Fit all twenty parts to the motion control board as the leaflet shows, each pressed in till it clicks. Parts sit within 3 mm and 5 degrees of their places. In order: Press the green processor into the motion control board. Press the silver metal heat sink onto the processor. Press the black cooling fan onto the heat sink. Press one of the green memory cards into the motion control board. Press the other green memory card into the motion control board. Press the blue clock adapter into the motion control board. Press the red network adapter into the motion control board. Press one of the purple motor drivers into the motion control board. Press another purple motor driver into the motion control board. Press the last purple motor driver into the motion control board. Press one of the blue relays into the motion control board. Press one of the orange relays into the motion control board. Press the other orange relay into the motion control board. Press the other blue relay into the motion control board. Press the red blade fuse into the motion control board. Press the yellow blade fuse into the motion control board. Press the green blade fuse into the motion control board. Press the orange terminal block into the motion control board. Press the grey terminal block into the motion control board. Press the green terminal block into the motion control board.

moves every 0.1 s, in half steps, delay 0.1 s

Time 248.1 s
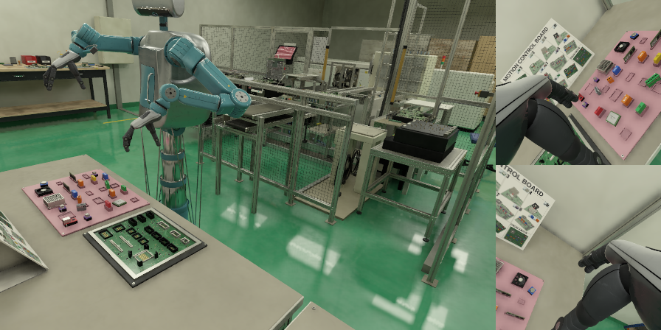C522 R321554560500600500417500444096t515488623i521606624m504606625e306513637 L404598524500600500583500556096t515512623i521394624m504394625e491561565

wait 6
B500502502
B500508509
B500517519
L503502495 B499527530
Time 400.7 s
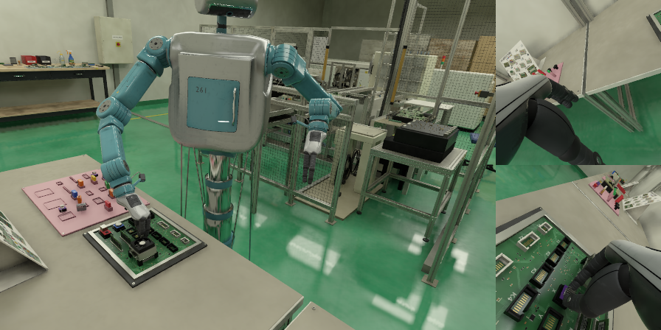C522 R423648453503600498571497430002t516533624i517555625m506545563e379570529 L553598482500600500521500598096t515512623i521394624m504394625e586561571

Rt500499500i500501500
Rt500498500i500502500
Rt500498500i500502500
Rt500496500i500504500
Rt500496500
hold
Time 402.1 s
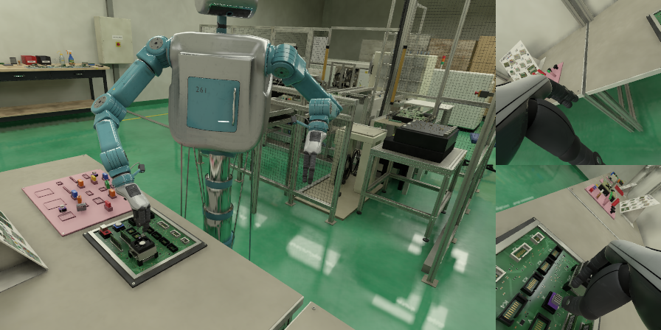C522 R423637453502600497571496430008t515530624i515563626m506543572e373566530 L553598482500600500521500598096t515512623i521394624m504394625e586561571

R500480500
hold
hold
hold
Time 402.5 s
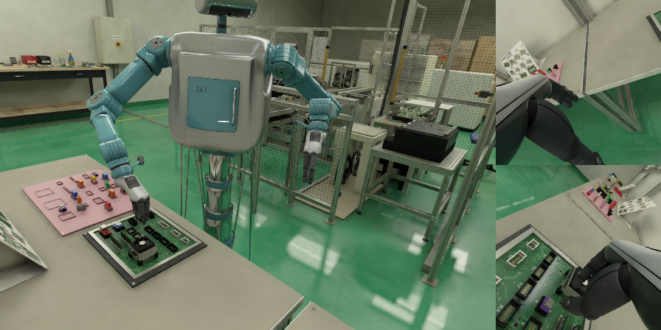C522 R423632453502600498571497430008t515530624i515563626m506543574e370564530 L553598482500600500521500598096t515512623i521394624m504394625e586561571

Re506510505
R502500499e515524514
Re523534520
R500500500e530538522
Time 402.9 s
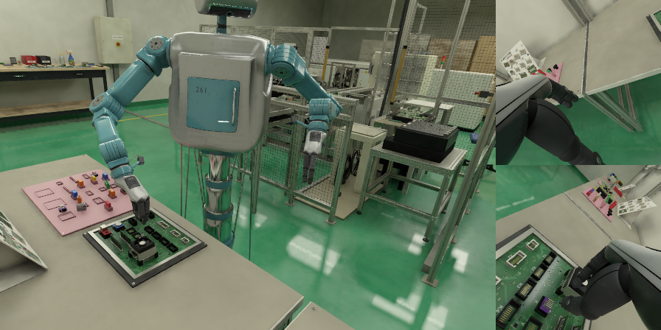C522 R423632453503600498571497430008t515530624i515563626m506543574e372567531 L553598482500600500521500598096t515512623i521394624m504394625e586561571

Re534538523
Re538536520
Re540534519
Re543532516
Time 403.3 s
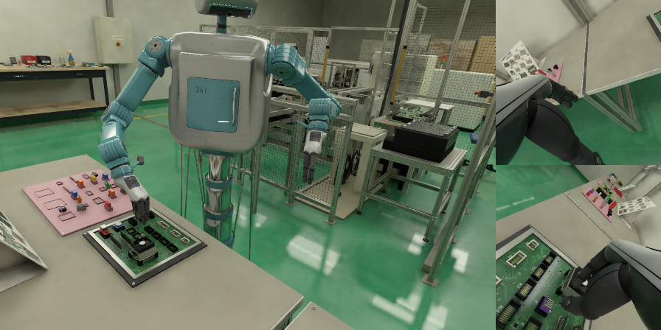C522 R423632453503600498571496430008t515531624i515563626m506543574e379574536 L553598482500600500521500598096t515512623i521394624m504394625e586561571

Re547530515
Re542524512
hold
hold
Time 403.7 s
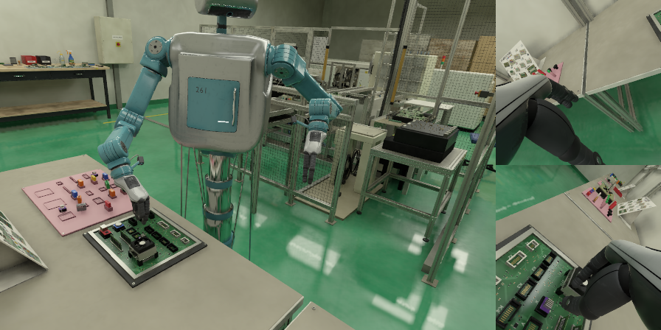C522 R423632453503600498571496430008t515531624i515563626m506543574e388581538 L553598482500600500521500598096t515512623i521394624m504394625e587561571

hold
R480500509t500497500i500502500
R456502520
R432506532500502500500
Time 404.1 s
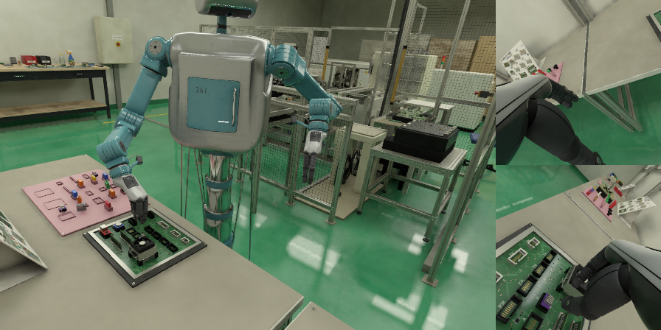C522 R421632454503600498571497430009t515530624i515564626m506543574e388581539 L553598481500600500521500598096t515512623i521394624m504394625e587561571

R416506541
R407506544500502500500
R403506545500504500500
R403506545
